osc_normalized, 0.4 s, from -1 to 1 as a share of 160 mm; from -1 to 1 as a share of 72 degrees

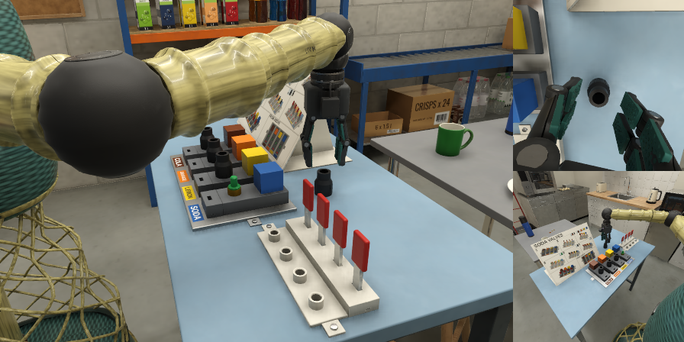R 769 -309 90, 0 0 -100, 97 -26 0, 53. Base. Camera 445 -998 405, 23 88 -42, 96 -27 -4

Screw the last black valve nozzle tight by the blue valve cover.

[0.008, -0.002, -0.007, 0.000, 0.000, 0.018, 0.05, 0.000, 0.000, 0.000]
